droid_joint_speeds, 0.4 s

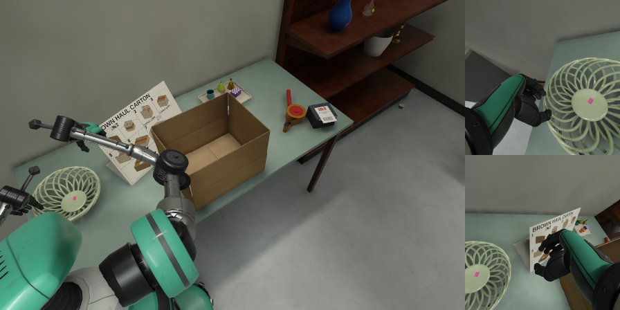R joints 72 28 -53 89 34 -105 82, 592 -148 308, 5 15 -99, 75 -66 -6, 30, tips 15 27 123, 21 71 125, 4 73 125, -12 73 121, -28 75 110. L joints 59 29 -61 91 28 -91 90, 572 124 156, 3 -16 -99, -78 -62 7, 33, tips 15 -24 124, 21 -72 125, 4 -71 125, -12 -73 122, -27 -74 109. Torso joints 330. Base. Camera -235 -210 1104, 49 -35 -80, -58 -82 1

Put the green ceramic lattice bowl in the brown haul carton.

[-0.26, -0.39, -0.02, -0.52, -0.32, -0.04, 1.02, 0.69, 0.000, -0.005, 0.001, -0.001, -0.001, 0.002, 0.000, -0.002, 0.002, 0.000, 0.000, 0.000, 0.000, 0.000, 0.000, 0.06, -0.25, 0.17, -0.51, -0.04, -0.29, 0.79, 0.63, -0.001, 0.007, 0.001, 0.000, 0.003, 0.001, 0.000, 0.000, 0.000, 0.000, 0.000, 0.000, 0.000, 0.000, 0.000, -0.003, 0.000, 0.000, 0.000]
